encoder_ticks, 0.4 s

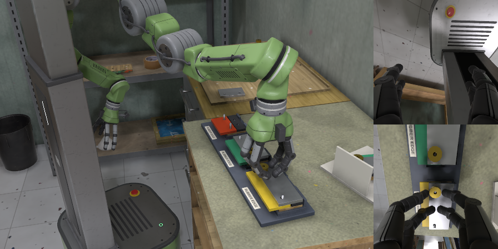R joints 84 32 24 51 129 135 60, 133 -748 924, 0 0 -100, 96 -27 0, 24, tips 18 -20 147, 18 20 147, -18 10 143, -18 -9 144. L joints -5 -22 -8 78 157 86 -111, 58 189 552, -42 0 -91, 0 -100 0, 126, tips 18 74 147, 18 -74 147, -18 -74 147, -18 74 147. Torso joints 743. Base. Camera -379 -1274 1465, 44 74 -50, 84 -53 -5
3009,2409,2324,2627,3519,3590,2735,24,18,-20,147,18,20,147,-18,10,143,-18,-9,144,1986,1793,1956,2940,3837,3032,786,126,18,74,147,18,-74,147,-18,-74,147,-18,74,147,743,0,0,2048

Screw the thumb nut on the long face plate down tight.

3004,2404,2345,2601,3531,3574,2536,27,19,-22,147,18,22,146,-18,20,146,-18,-20,147,1985,1793,1956,2941,3837,3032,786,126,18,74,147,18,-74,147,-18,-74,147,-18,74,147,743,0,0,2048
